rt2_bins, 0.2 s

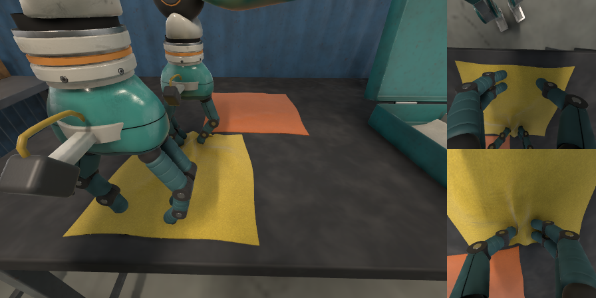R 511 -122 18, 2 1 -100, 52 85 2, 24, tips 0 -18 146, 12 23 148, -12 24 148. L 350 -14 49, 0 0 -100, 48 88 0, 48, tips 0 33 145, 12 -32 146, -12 -32 146. Base. Head -26 37. Camera 186 -37 235, 72 -35 -60, -43 -90 0

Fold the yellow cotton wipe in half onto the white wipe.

0 127 128 128 128 128 128 242 128 131 128 128 131 128 128 130 128 128 128 128 128 128 128 159 128 128 128 128 128 128 128 128 128 128 128 128 128 128
